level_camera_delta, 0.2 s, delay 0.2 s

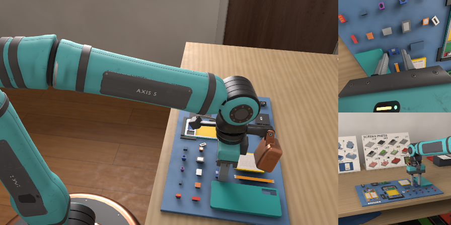R 150 632 538, 0 100 0, 15 0 99, 37. Camera 666, 1 64 77, 100 -2 0

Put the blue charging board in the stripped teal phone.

R500504500
